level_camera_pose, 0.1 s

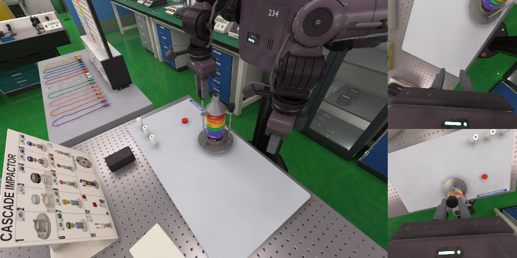R 3 352 536, 1 100 -1, -43 1 90, 27. L 186 389 328, 0 100 0, 52 0 85, 35. Base. Camera 652, -5 70 71, 100 7 0
R501588384501600499457501590027 L546597332500600500552500585035 B500500500

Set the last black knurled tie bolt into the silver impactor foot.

R501589384501600499457501590000 L547597332
